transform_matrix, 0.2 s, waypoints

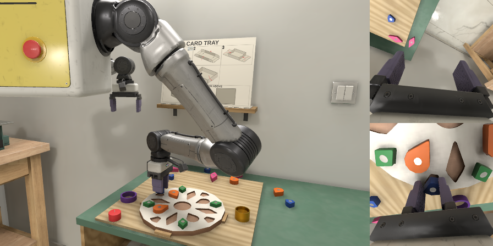R 278 -244 903, 0 0 -100, -94 35 0, 29. L 442 -76 1166, 0 0 -100, 0 100 0, 94. Base. Camera -552 -378 1290, 98 6 -18, 6 -100 1
right matrix: -0.347 -0.938 -0.002 0.278 -0.938 0.347 0.000 -0.244 0.000 0.002 -1.000 0.903; gripper: 0.029
left matrix: -1.000 0.000 0.000 0.442 0.000 1.000 0.000 -0.076 0.000 0.000 -1.000 1.166; gripper: 0.094
base: 0.000 0.000 0.000

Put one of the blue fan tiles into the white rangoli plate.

right matrix: -0.346 -0.938 -0.002 0.278 -0.938 0.346 0.000 -0.244 0.001 0.002 -1.000 0.898; gripper: 0.000
